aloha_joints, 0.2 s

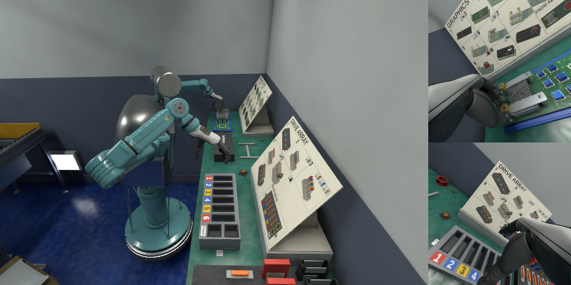R joints 84 119 -22 134 106 -88 47, 339 -419 241, 0 0 -100, 94 -35 0, 96, tips 15 -12 123, 21 106 124, 4 106 125. L joints 132 90 -108 114 73 -65 34, 523 457 70, -1 0 -100, -99 -12 1, 22, tips 16 -28 124, 24 -65 125, 6 -66 126. Torso joints 136. Base. Camera 255 -1069 701, 13 85 -52, 99 -17 -3
[2.309, 1.579, -1.883, 1.981, 1.281, -1.136, 0.587, 0.23, 0.016, -0.028, 0.124, 0.024, -0.065, 0.125, 0.006, -0.066, 0.126, 1.474, 2.072, -0.379, 2.342, 1.846, -1.540, 0.814, 1.00, 0.015, -0.012, 0.123, 0.021, 0.106, 0.124, 0.004, 0.106, 0.125, 0.136, 0.000, 0.000, 0.000]

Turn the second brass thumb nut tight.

[2.268, 1.476, -1.861, 2.052, 1.059, -1.398, 1.210, 0.25, 0.015, -0.028, 0.124, 0.024, -0.066, 0.125, 0.006, -0.066, 0.126, 1.473, 2.071, -0.380, 2.342, 1.845, -1.540, 0.814, 1.00, 0.015, -0.012, 0.123, 0.021, 0.106, 0.124, 0.004, 0.106, 0.125, 0.136, 0.000, 0.000, 0.000]
